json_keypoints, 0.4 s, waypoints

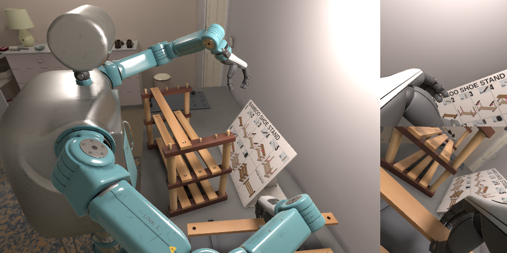R 504 -292 135, 0 0 -100, 20 98 -1, 31, tips 15 24 124, 21 71 125, 4 71 125. L 594 127 409, 2 -16 -99, -98 -19 1, 47, tips 15 -16 124, 22 -78 126, 4 -78 125. Base. Camera 164 -612 767, 25 80 -55, 96 -29 0
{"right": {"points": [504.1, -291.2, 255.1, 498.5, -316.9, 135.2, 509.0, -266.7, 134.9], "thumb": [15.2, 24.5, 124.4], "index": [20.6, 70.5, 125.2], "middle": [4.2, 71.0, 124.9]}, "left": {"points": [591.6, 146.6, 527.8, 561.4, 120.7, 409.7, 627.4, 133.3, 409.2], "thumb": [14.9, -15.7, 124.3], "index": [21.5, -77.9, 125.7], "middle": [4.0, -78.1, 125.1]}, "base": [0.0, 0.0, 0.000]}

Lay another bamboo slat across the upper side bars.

{"right": {"points": [504.4, -291.2, 403.6, 500.0, -309.4, 283.7, 507.5, -273.9, 283.5], "thumb": [17.5, 51.9, 115.5], "index": [20.1, 52.6, 120.3], "middle": [4.4, 61.2, 121.9]}, "left": {"points": [578.5, 140.4, 544.9, 548.2, 114.5, 426.8, 614.2, 127.2, 426.2], "thumb": [15.0, -15.4, 124.3], "index": [21.5, -78.1, 125.8], "middle": [4.0, -78.2, 125.1]}}
